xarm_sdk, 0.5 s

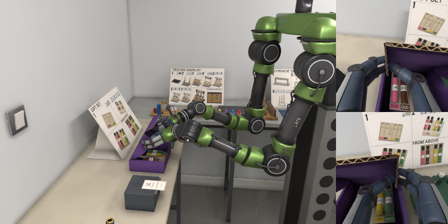R 641 -141 991, 88 -24 -41, -26 -97 0, 0, tips 0 1 142, 12 18 146, -12 15 146. L 677 10 990, 89 -19 -41, -21 -98 0, 0, tips 0 -2 141, 12 -19 146, -12 -17 146. Base. Camera 653 1132 1531, -6 -94 -34, -100 7 -2
right.set_servo_cartesian([641.0, -140.5, 990.8, -180.0, -65.9, -15.2])
right.set_gripper_position(0)
right.move_thumb(0.0, 0.5, 141.8)
right.move_index(11.5, 18.0, 146.1)
right.move_middle(-11.5, 15.5, 145.8)
left.set_servo_cartesian([676.6, 9.9, 990.4, -179.6, -65.9, -12.2])
left.set_gripper_position(0)
left.move_thumb(0.0, -1.7, 141.3)
left.move_index(11.5, -19.4, 145.7)
left.move_middle(-11.5, -16.7, 146.0)
base.move(0.0, 0.0, 0.0)

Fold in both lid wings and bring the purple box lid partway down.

right.set_servo_cartesian([607.9, -136.7, 940.8, -180.4, -72.0, -7.0])
right.move_thumb(0.0, 6.0, 139.0)
right.move_index(11.5, 7.3, 143.0)
right.move_middle(-11.5, 7.9, 142.7)
left.set_servo_cartesian([646.0, 20.5, 940.3, -179.9, -71.9, -19.6])
left.move_thumb(0.0, -6.8, 138.2)
left.move_index(11.5, -9.7, 142.8)
left.move_middle(-11.5, -9.4, 143.7)
